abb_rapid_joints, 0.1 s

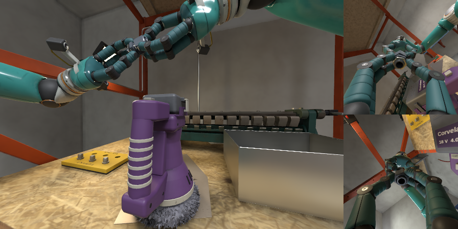R joints 83 51 -37 109 101 -51 -158, 450 57 1251, 18 92 -35, -49 -23 -84, 19, tips 0 -19 145, 12 16 146, -12 19 146. L joints 86 71 -82 93 34 68 101, 454 92 1236, -18 -92 35, -62 -17 -77, 22, tips 0 20 145, 12 -20 146, -12 -20 146. Torso joints 479. Base. Camera 198 1 1104, 100 1 -1, 1 -100 0
T_ROB_R: MoveAbsJ [83.2,51.1,-36.5,108.5,101.2,-50.6,-158.1], vmax, fine, tool0;
T_ROB_R: g_MoveTo 19.5;
T_ROB_R: Set_thumb [0.0,-19.1,144.7];
T_ROB_R: Set_index [11.5,15.5,146.1];
T_ROB_R: Set_middle [-11.5,19.4,146.5];
T_ROB_L: MoveAbsJ [86.4,71.0,-81.8,93.2,33.8,68.4,101.5], vmax, fine, tool0;
T_ROB_L: g_MoveTo 22.3;
T_ROB_L: Set_thumb [0.0,19.7,144.8];
T_ROB_L: Set_index [11.5,-19.8,146.4];
T_ROB_L: Set_middle [-11.5,-19.7,146.2];
Set_torso [478.6];
Set_base [0.0,0.0,0.0];

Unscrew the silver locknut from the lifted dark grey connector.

T_ROB_R: MoveAbsJ [83.6,51.7,-37.4,108.6,101.8,-49.7,-149.8], vmax, fine, tool0;
T_ROB_R: g_MoveTo 4.7;
T_ROB_R: Set_thumb [0.0,6.5,133.0];
T_ROB_R: Set_index [11.5,-0.3,140.0];
T_ROB_R: Set_middle [-11.5,-5.6,135.7];
T_ROB_L: MoveAbsJ [84.7,70.6,-79.6,93.0,32.5,68.0,93.3], vmax, fine, tool0;
T_ROB_L: g_MoveTo 7.5;
T_ROB_L: Set_thumb [0.0,13.2,142.8];
T_ROB_L: Set_index [11.5,-14.6,144.8];
T_ROB_L: Set_middle [-11.5,-14.2,144.6];
Set_base [0.1,0.1,0.0];
